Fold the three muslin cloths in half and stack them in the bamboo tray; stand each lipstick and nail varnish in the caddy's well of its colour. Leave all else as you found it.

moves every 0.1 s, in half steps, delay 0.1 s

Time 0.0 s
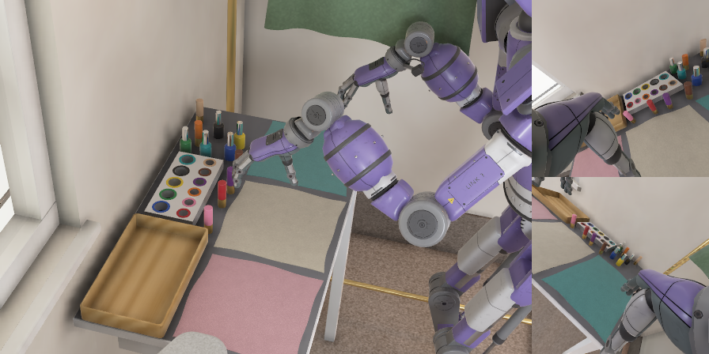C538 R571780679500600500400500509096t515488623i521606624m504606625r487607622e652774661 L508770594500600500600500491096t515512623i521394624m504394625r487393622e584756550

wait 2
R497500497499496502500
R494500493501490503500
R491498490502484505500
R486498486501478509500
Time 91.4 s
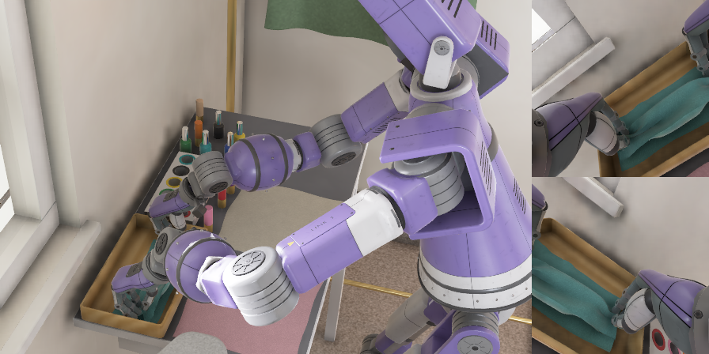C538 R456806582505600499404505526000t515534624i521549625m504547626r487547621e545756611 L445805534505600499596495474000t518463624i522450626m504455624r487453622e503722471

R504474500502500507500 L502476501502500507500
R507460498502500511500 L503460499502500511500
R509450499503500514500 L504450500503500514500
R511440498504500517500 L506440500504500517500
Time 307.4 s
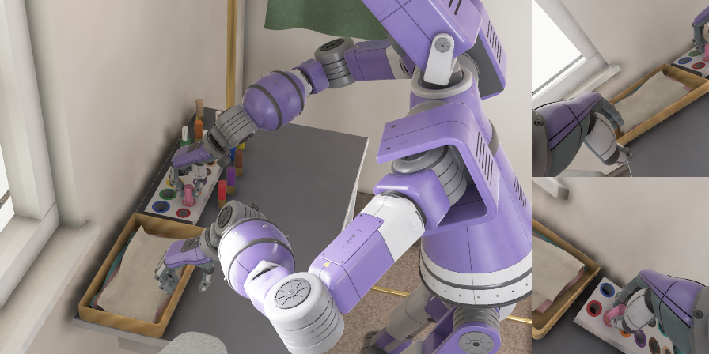C538 R465796614500600500404500526012t515532625i524561625m506558626r490543556e548733653 L470783529500600501597501474042t515482624i521425625m504425625r488424622e518717452

hold
Rt500509497i500497499
Rt500504499i500499500m500497499
Rt500499500i500501500m500501500
Rt500499500
Rt500499500i500502500m500502500
Rt500498500i500503500m500502500
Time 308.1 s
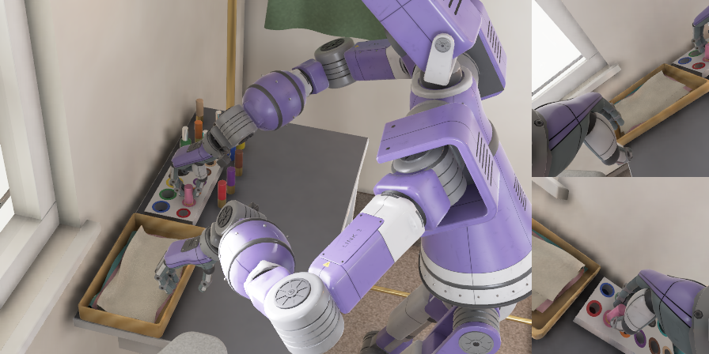C538 R465796614500600500404500526015t515530625i524562625m506560626r490543556e548733653 L470783529500600501597501474042t515482624i521425625m504425625r488424622e518717452

Rt500496500i500504500m500504500
Rt500493500i500508500m500510500r500498504
Ri500506500m500508500r500497506
Rr500498508
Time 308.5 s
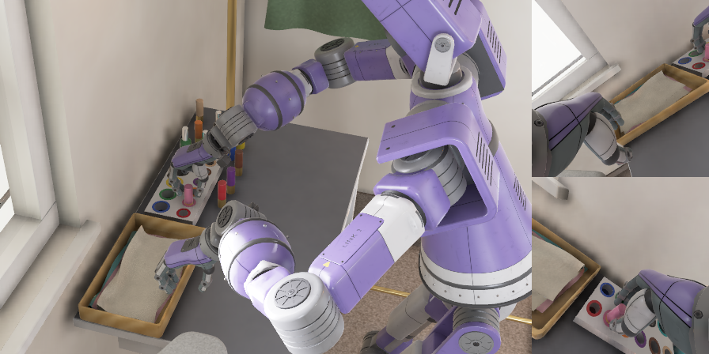C538 R465796614500600500404500526024t515527625i524566626m506565626r490542557e548733653 L470783529500600501597501474042t515482624i521425625m504425625r488424622e518717452

hold
Rr500500504
R502500501
hold
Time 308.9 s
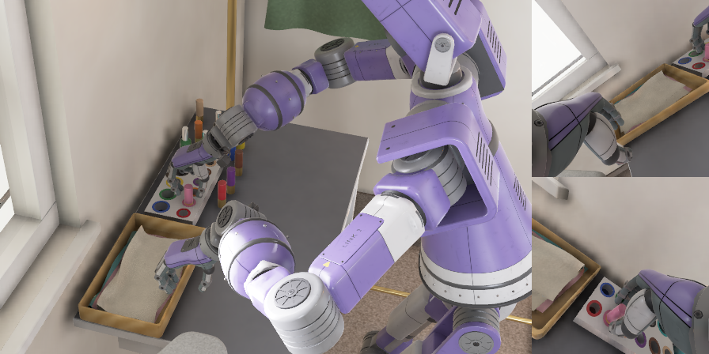C538 R465796614500600500404500526032t515523625i524570626m506570626r490540565e548733653 L470783529500600501597501474042t515482624i521425625m504425625r488424622e518717452

Rt500501500
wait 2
R500496500t500499500i500501500m500501500
R500490500
R498482499
R500476500
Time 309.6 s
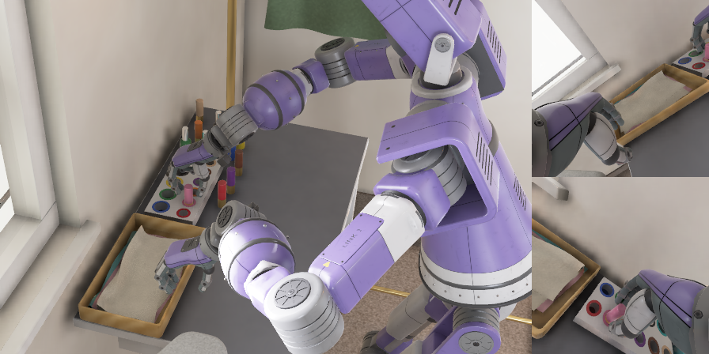C538 R465796614500600500404500526032t515523625i524571626m506570626r490540566e548732653 L470783529500600501597501474042t515482624i521425625m504425625r488424622e518717452

R500472500
R502468501
R506470502
R513474505
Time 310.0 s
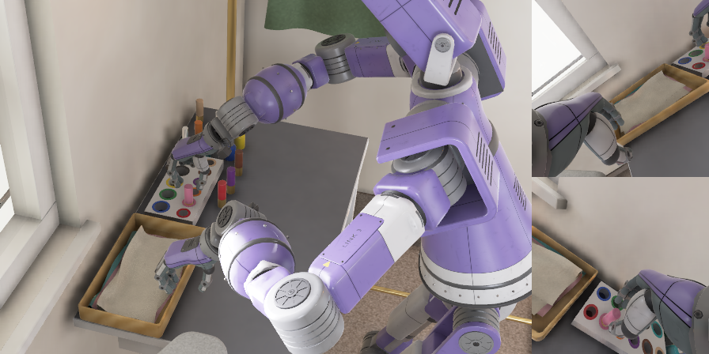C538 R465790614500600500404500526033t515523625i524571626m506571626r490540566e548730655 L470783529500600501597501474042t515482624i521425625m504425625r488424622e518717452

R525480507
R538488512499498497500
R548494514
R556500517
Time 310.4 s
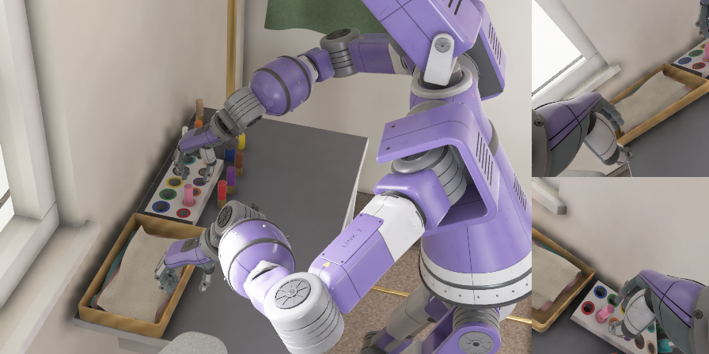C538 R470786615500600500403500526033t515523625i524571626m506571626r490540566e551729658 L470783529500600501597501474042t515482624i521425625m504425625r488424622e518717452

R552504515500500500500e539492528
R548508514e536492524
R535512509
R523520507
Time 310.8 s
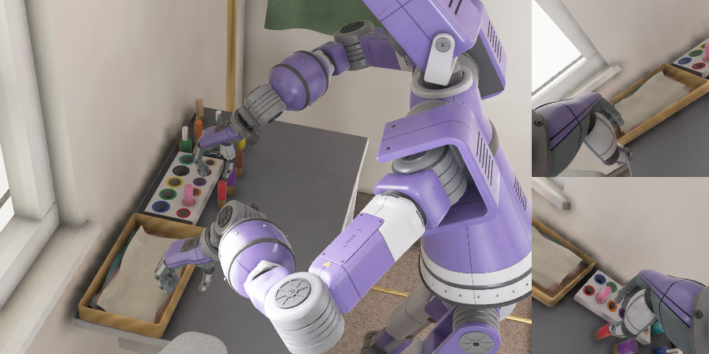C538 R481786619500600500403500526033t515523625i524571626m506571626r490540566e559727664 L470783529500600501597501474042t515482624i521425625m504425625r488424622e519717452

R511524504
R504528501
R501530498
R498530499
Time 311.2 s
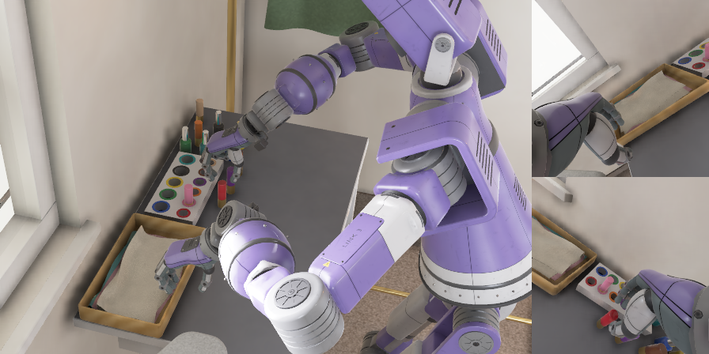C538 R484791620501600500403501526033t515523625i524571626m506571626r490540566e562729665 L470783529500600501597501474042t515482624i521425625m504425625r488424622e518717452

R500528500
R500522500
R500516500
R500512500
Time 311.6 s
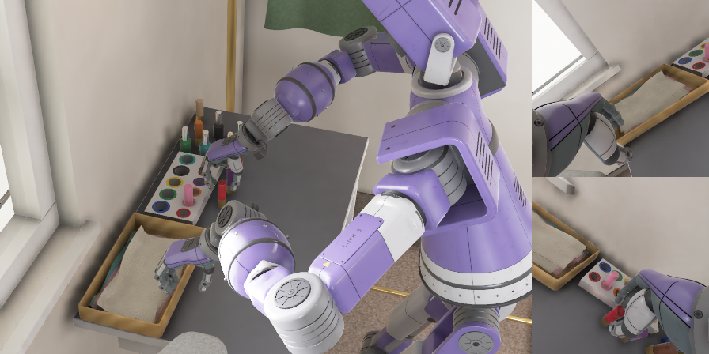C538 R484796619501600500403501526033t515523625i524571626m506571626r490540566e562731664 L470783529500600501597501474042t515482624i521425625m504425625r488424622e518717452

hold
hold
hold
Rt500507500i500494500m500494500
hold
